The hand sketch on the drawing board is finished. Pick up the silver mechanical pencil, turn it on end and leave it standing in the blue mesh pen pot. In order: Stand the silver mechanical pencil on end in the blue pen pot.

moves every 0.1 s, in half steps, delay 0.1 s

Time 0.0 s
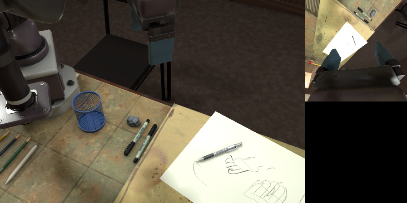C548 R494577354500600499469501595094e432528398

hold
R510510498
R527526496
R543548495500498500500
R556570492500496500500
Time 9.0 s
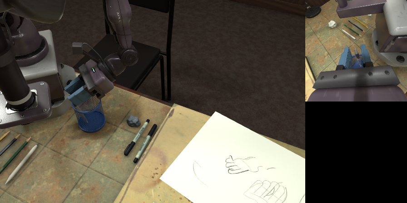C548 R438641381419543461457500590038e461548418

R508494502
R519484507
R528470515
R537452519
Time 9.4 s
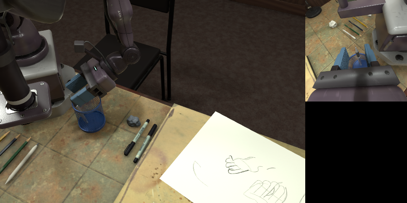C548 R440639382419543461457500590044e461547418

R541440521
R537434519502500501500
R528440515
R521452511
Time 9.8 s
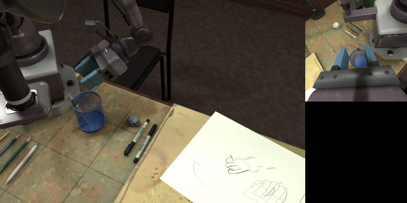C548 R449627386419544461457499590044e454540420

R512470506
R504488502
R500498500
hold
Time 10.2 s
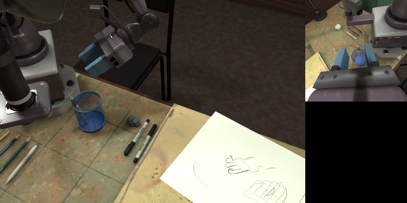C548 R452619388419544461457499590044e450537420

hold
hold
hold
hold
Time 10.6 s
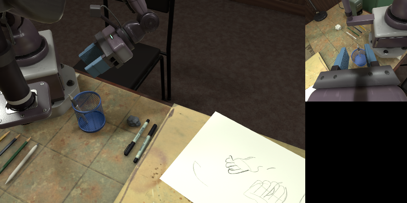C548 R452619388419543461457499590044e450537420

hold
hold
hold
hold
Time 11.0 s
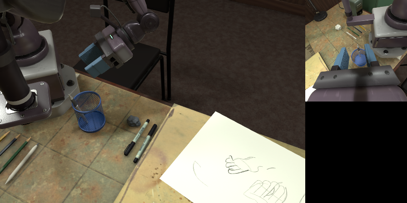C548 R452620388419543461457499590044e450537420

done
